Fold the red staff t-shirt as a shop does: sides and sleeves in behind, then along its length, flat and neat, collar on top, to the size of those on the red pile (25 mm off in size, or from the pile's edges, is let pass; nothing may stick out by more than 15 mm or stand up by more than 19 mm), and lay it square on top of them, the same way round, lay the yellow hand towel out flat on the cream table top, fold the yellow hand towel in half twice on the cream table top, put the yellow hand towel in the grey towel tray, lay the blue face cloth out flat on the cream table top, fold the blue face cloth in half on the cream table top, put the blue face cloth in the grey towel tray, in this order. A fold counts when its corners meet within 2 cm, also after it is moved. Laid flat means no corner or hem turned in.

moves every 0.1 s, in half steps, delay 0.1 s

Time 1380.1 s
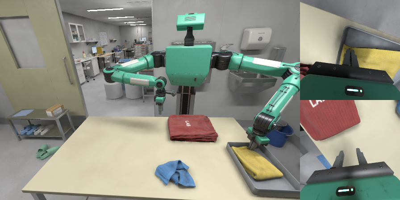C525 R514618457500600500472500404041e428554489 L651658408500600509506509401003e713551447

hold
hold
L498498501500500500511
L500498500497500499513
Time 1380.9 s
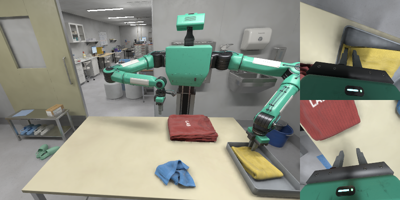C525 R514618457500600500472500404041e428554489 L651657407501600508506508401016e714550447

L498468494
L498464494
L499474496
hold
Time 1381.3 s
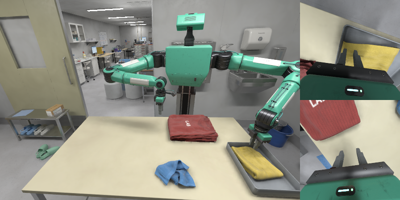C525 R514618457500600500472500404041e428554489 L651651406501600508506508401022e715549449

hold
hold
L496494489498496501518
L492490475494492500540
L490488468492492501500
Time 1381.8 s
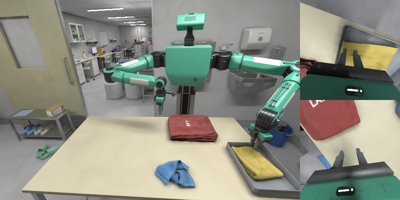C525 R514618457500600500472500404041e428554489 L650650403500600507509507401039e714549448

L489486466492490501530e488494481
L492486467492490501500e488496483
L493488473494492500500
L496494487496496499500
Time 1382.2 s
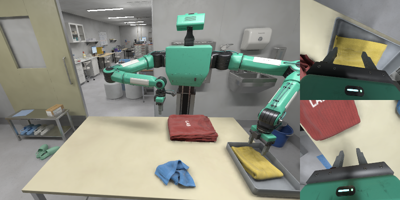C525 R514618457500600500472500404041e428554489 L648648397500600502515502401080e713548446

hold
hold
hold
L498498486
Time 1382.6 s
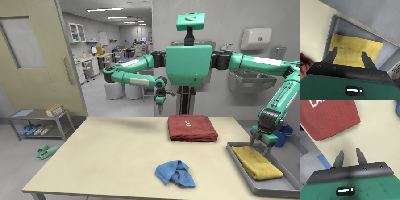C525 R514618457500600500472500404041e428554489 L648648395500600500517500401080e712548445

L495500470500500500496
L491504459
L491508452500500500494
L490510451
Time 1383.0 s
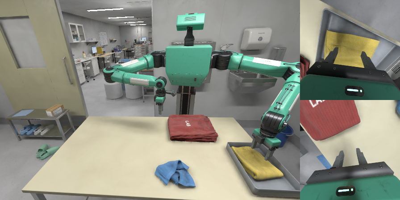C525 R514618457500600500472500404041e428554489 L647649387500600500517500401072e710549442

L492514454499502498500
L494526462
L496536474
L498538486
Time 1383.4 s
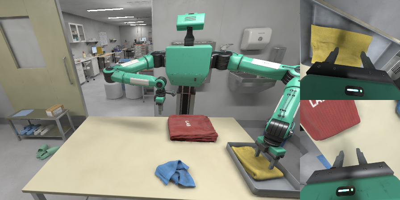C525 R514618457500600500472500404041e428554489 L645655377501600501516501401072e702554434

L498532494498500501497e482510485
L500518500
hold
hold
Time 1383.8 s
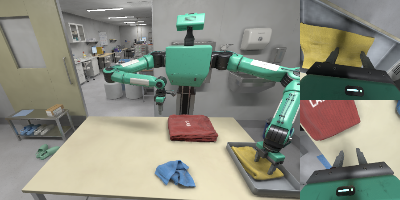C525 R514618457500600500472500404041e428554489 L645660376500600500516500401069e700555432

hold
hold
hold
hold
L499500503
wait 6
L499500503500502500500
hold
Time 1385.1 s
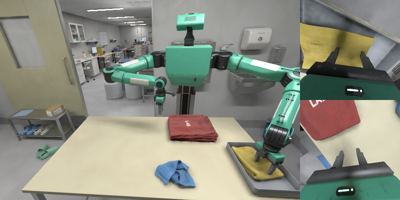C525 R514618457500600500472500404041e428554489 L645660376500600500515500401069e700555432

L499500504500506500500
L499500504500508500500
L497500505500510500500
L498500507500510500500
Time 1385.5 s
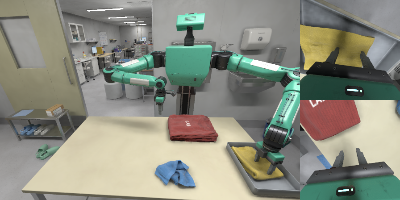C525 R514618457500600500472500404041e428554489 L645660376500600500511500401069e700555432

L498500507500510500500
L498500507500510500500
L498500507500512500500
L499500504500510500500
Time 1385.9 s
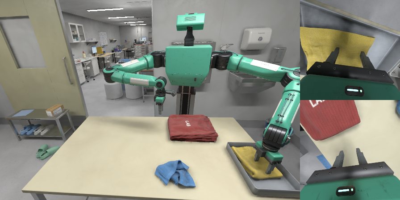C525 R514618457500600500472500404041e428554489 L645660377500600500503500400069e701555433

L499500504502510499500
L497500505502510499500
L497500505500510500500
L497500505500510500500
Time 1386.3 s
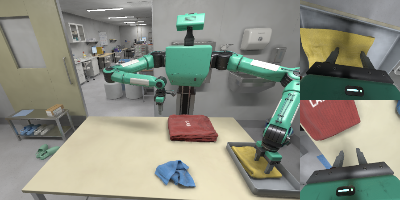C525 R514618457500600500472500404041e428554489 L644660377500600500496500400069e700555433

L498500501500508500500
L497500497500506500500
L495500491500504500500
L496500487
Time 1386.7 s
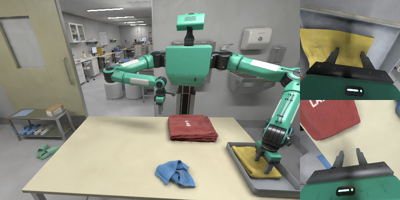C525 R514618457500600500472500404041e428554489 L644660377500600500491500400069e700555432

L496500487
L498498486
L498498486
L498500486
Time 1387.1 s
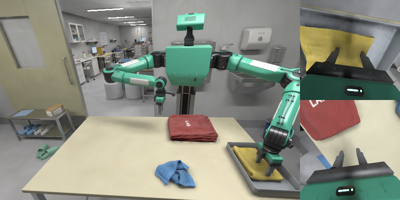C525 R514618457500600500472500404041e428554489 L643660374500600501490501400069e698556431

L498500486
L498500488
L497500490
L498498494
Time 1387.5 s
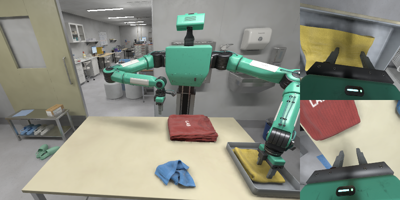C525 R514618457500600500472500404041e428554489 L643660371500600501490501400069e697556429

hold
hold
hold
L498484501
L499468504498500501505
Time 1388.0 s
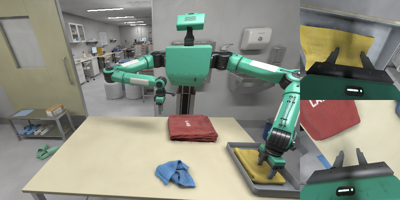C525 R514618457500600500472500404041e428554489 L643659370500600501490501400069e697556429

L503456516
L505454530498498501505e524474517
L510466545
L515478554500500500503
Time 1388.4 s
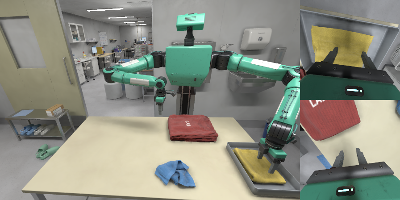C525 R514618457500600500472500404041e428554489 L644651374500600499491499400078e701552432

L516486558
L517490560500498500503
L518494562
L515494560
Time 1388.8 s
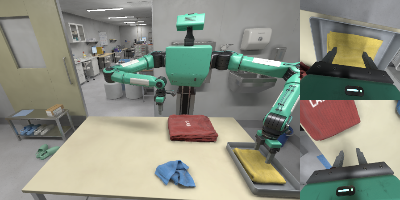C525 R514618457500600500472500404041e428554489 L648649387500600499492499400084e709549440

L513496553
L510498539
L505498522
hold
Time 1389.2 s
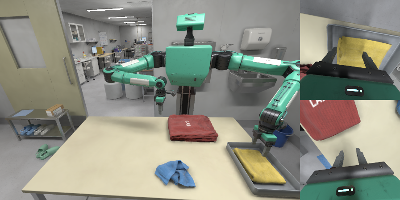C525 R514618457500600500472500404041e428554489 L651648396500600499492499400084e714548448

hold
hold
L501498502502496499500
L501498504502492499497
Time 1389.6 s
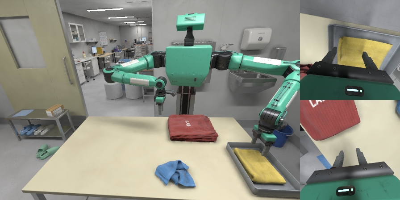C525 R514618457500600500472500404041e428554489 L651648397500600499492499400084e714548448

L501500504501486502500
L504500505501478502494
L504500505503472501500
L504502505503470503496
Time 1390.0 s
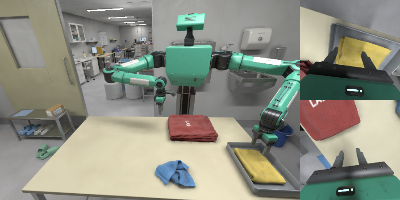C525 R514618457500600500472500404041e428554489 L651649397499600501506501400076e715548448

L504502505503470503500
L504500505503470501496e499496498
L504500505503468501500
L504500505501468504496
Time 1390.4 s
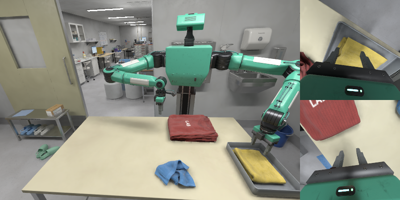C525 R514618457500600500472500404041e428554489 L653649398497600503532504405068e715548449

L504502505501470504500
L504502505503470501496
L506502504503468501500
L504500505503468503496
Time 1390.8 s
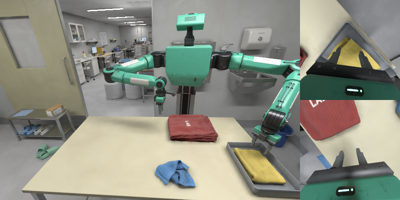C525 R514618457500600500472500404041e428554489 L653650398494600503551506414060e716548450

L504500505503470503500
L504502505503470501496
L504502505503468501500
L504500505503468503496
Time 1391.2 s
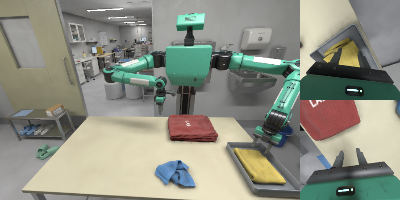C525 R514618457500600500472500404041e428554489 L655651399491600504572509431052e717548452

L504500505503470503500
L504500505503470501496
L504502505501470502500
L504502505501468504496
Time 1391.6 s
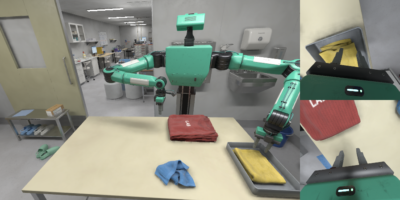C525 R514618457500600500472500404041e428554489 L656652399489599504585511448044e717548453

L504500505503468503500
L503500503503470501496
L503502503503470501500
L504502505503470503497
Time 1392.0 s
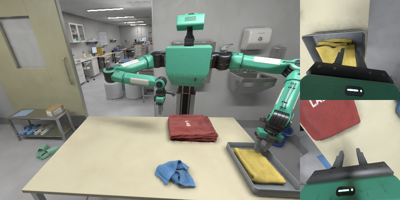C525 R514618457500600500472500404041e428554489 L657652400487599503594514470036e718547455

L504500505503472503500
L503498503501476502500
L503498501500482500500
L501500504500490500500
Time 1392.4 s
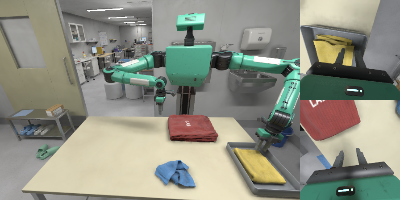C525 R514618457500600500472500404041e428554489 L658653400484599501598516491033e719547456

L499500504500496500500
L499498503
hold
hold
L491498505501500496500e493496485
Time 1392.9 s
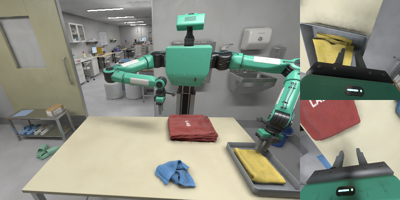C525 R514618457500600500472500404041e428554489 L658653400484599501598516493033e719547456

L485500507501500489500e489502480
L479500507499500484500e486508475
L476504510498500480500
L479506507497500476500
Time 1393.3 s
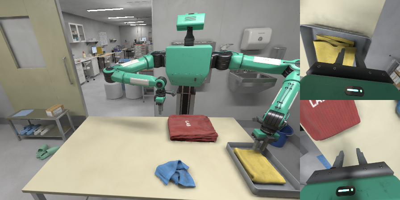C525 R514618457500600500472500404041e428554489 L655654401493600501600507493033e717548453

L482508508498500475500
L485512505498500480500
L489516504498500486500
L493518504
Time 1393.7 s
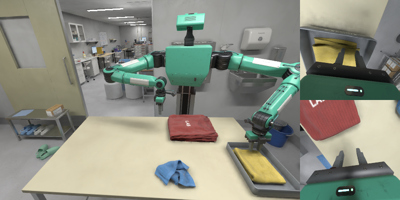C525 R514618457500600500472500404041e428554489 L651657402510600499599490493033e712551446

L495516504501500497500
L499510503
L499502503500500500497
hold
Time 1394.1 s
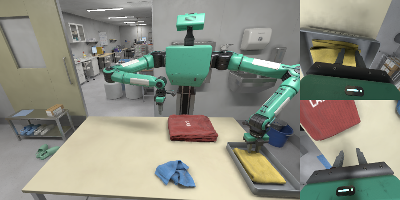C525 R514618457500600500472500404041e428554489 L650660402512599500599488493033e710553443

hold
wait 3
L501494502
L501488502
L503484501499500503500
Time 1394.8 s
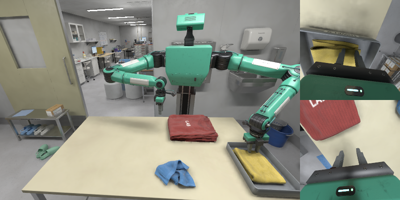C525 R514618457500600500472500404041e428554489 L650659402512599499599488493030e710553443

L506484500500500506500
L512490498500500513500
L516496497501500516500
L518498498502500518500
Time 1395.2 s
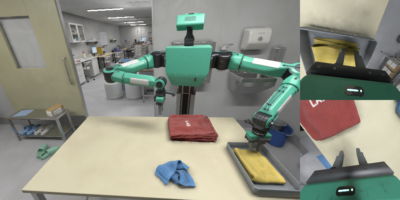C525 R514618457500600500472500404041e428554489 L652657402505600500600495493030e714550448

L518500498502500518500
L518500498500500519500
L515500500499500517500
L507508502500500513500
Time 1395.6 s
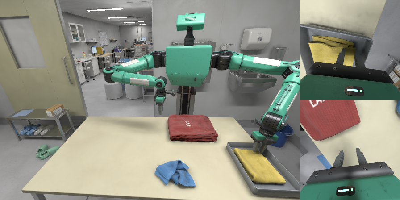C525 R514618457500600500472500404041e428554489 L656657401492600500599508493030e717549452

L501516502
L499516503501500502500
L499512503
L499506503
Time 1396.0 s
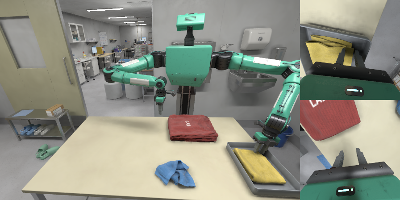C525 R514618457500600500472500404041e428554489 L657660401486599501599514493030e717549453

hold
hold
hold
L496500501500500500497
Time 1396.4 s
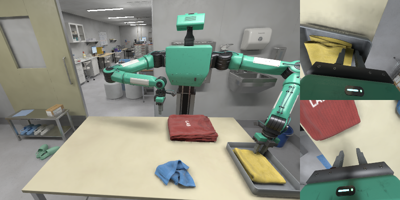C525 R514618457500600500472500404041e428554489 L657661401486599501599514493030e717550453

hold
L496500501499500498497
L494500502
L495498504499500492497
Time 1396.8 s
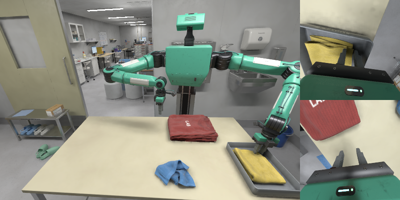C525 R514618457500600500472500404041e428554489 L656661401486599501599514493024e717550452

L495498504499500484500
L494498502500500479497
L494498502499500477500e480504469
L495498504498500480497
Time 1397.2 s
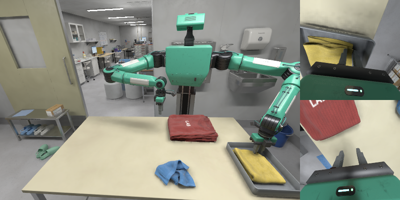C525 R514618457500600500472500404041e428554489 L655661401498600500600502493019e715551450

L495498504498500482500
L495498504498500488497
L494500502
L495502504499500498497
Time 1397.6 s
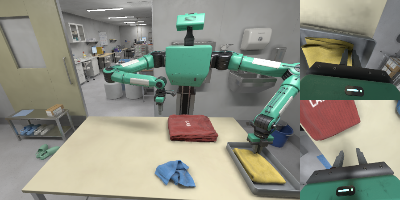C525 R514618457500600500472500404041e428554489 L655660401509600499599491493013e712551446

L495500504
L497500503500500500497
hold
L499500503500500500497
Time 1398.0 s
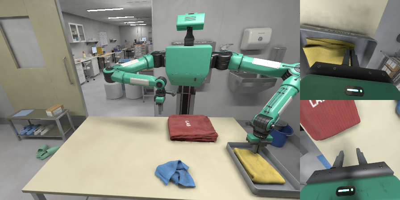C525 R514618457500600500472500404041e428554489 L654660401509600499599491493005e712552445

hold
hold
L499498503501500502500
L499492503501500504500
L496484501502500506507
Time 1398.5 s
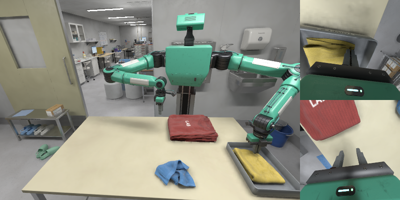C525 R514618457500600500472500404041e428554489 L654660401508600499599492493003e712551446

L494478502501500510500
L492474501500500513507
L492474501502500514500
L486476502503500516500
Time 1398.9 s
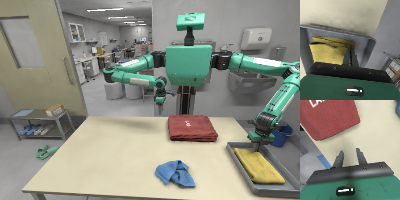C525 R514618457500600500472500404041e428554489 L653656401501600500600499492004e714550448

L484478501501500516500
L477480501501500516500
L475482502501500516500
L478486503501500516500
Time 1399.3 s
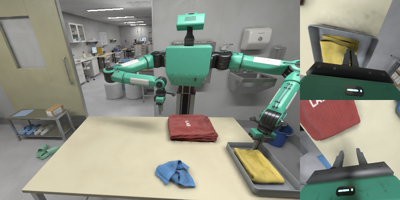C525 R514618457500600500472500404041e428554489 L649651401488599502599512492004e716548451

L480492502501500516500
L487504504501500516500
L496514506501500516500
L502518506500500515500
